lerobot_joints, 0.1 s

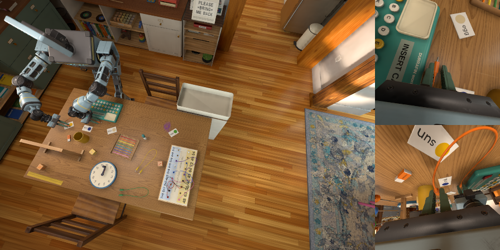R joints 115 32 -94 70 -56 51 122, 653 -92 86, 12 69 -71, -99 17 0, 12. L joints 124 2 -119 69 84 -94 149, 578 121 19, 8 57 -82, 99 -14 0, 18. Torso joints 331. Base. Camera 1075 944 1417, -35 2 -94, -5 100 4
{"right_j1.pos": 115.0, "right_j2.pos": 31.8, "right_j3.pos": -93.7, "right_j4.pos": 69.9, "right_j5.pos": -56.0, "right_j6.pos": 51.0, "right_j7.pos": 122.1, "right_grip.pos": 11, "left_j1.pos": 123.9, "left_j2.pos": 2.2, "left_j3.pos": -118.9, "left_j4.pos": 69.0, "left_j5.pos": 83.8, "left_j6.pos": -93.8, "left_j7.pos": 149.5, "left_grip.pos": 16, "t1.pos": 331.1, "forward.pos": 0.0, "left.pos": 0.0, "turn_left.pos": 0.0}

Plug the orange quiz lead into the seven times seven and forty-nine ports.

{"right_j1.pos": 115.0, "right_j2.pos": 31.8, "right_j3.pos": -93.7, "right_j4.pos": 69.9, "right_j5.pos": -56.0, "right_j6.pos": 51.0, "right_j7.pos": 122.1, "right_grip.pos": 0, "left_j1.pos": 123.8, "left_j2.pos": 2.1, "left_j3.pos": -118.9, "left_j4.pos": 68.7, "left_j5.pos": 83.6, "left_j6.pos": -93.7, "left_j7.pos": 149.4, "left_grip.pos": 16, "t1.pos": 331.2, "forward.pos": 0.0, "left.pos": 0.0, "turn_left.pos": 0.0}
